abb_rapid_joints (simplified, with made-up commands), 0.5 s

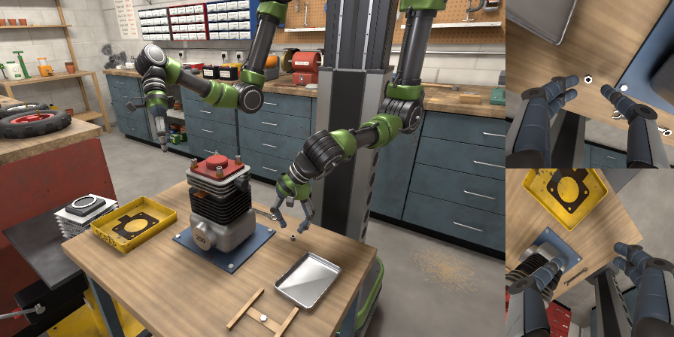R joints 22 15 107 41 -106 121, 535 -334 244, 0 0 -100, -59 -81 0, 70, tips 0 -45 145, 12 43 147, -12 43 146. L joints -15 -5 99 33 -71 119, 449 69 54, 3 2 -100, 33 -94 -1, 33, tips 0 25 146, 12 -24 147, -12 -26 147. Torso joints 690. Base. Camera 1027 395 549, -70 -56 -44, -61 79 -4
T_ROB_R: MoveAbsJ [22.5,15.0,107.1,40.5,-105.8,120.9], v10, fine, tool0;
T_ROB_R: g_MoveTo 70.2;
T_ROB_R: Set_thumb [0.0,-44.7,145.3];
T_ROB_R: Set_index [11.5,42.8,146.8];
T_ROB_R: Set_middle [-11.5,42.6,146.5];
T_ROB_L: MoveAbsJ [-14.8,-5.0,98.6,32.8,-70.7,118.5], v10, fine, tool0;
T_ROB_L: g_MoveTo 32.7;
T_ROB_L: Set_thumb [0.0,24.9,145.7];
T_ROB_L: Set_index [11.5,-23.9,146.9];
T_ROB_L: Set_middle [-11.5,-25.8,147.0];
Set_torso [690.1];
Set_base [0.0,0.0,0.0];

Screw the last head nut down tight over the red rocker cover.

T_ROB_R: g_MoveTo 70.4;
T_ROB_R: Set_thumb [0.0,-44.8,145.3];
T_ROB_R: Set_index [11.5,43.1,146.9];
T_ROB_R: Set_middle [-11.5,42.9,146.5];
T_ROB_L: MoveAbsJ [-14.1,-4.2,96.8,33.9,-70.9,119.4], v20, fine, tool0;
T_ROB_L: g_MoveTo 14.7;
T_ROB_L: Set_thumb [0.0,13.6,143.1];
T_ROB_L: Set_index [11.5,-15.1,145.2];
T_ROB_L: Set_middle [-11.5,-16.0,145.3];
Set_base [-0.1,0.0,0.0];
